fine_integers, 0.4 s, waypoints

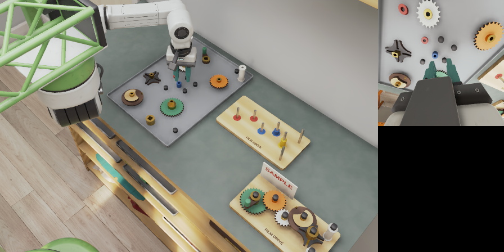R 765 91 887, 0 0 -100, 62 -79 0, 29. Base. Camera 87 -632 1916, 42 43 -80, 70 -71 -2
76541,9074,88727,29662,10220,-21,2890,0,0,0

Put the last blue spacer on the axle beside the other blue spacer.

76275,10957,87705,29539,10613,-20,2890,15,-1,-3
